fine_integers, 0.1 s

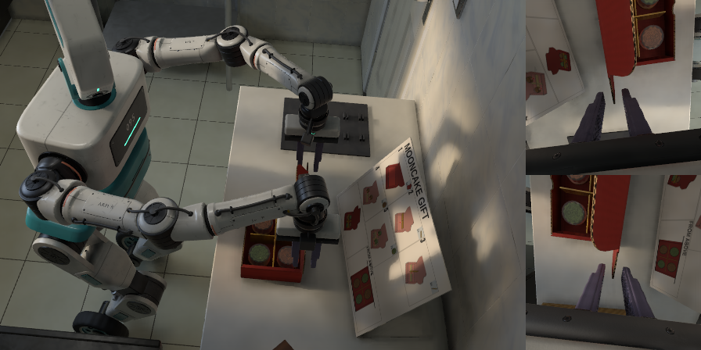R 636 -197 179, 5 1 -100, 99 16 5, 29. L 590 80 179, 4 1 -100, -99 -17 -4, 30. Base. Camera 644 -799 1256, -12 60 -79, 97 24 4
63582,-19714,17917,20177,23651,559,2907,58958,8023,17877,-23752,20085,-370,3027,0,0,0

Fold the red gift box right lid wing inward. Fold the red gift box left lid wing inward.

63586,-19722,17913,20175,23645,555,7,58949,8042,17886,-23713,20051,-474,27,-9,2,3
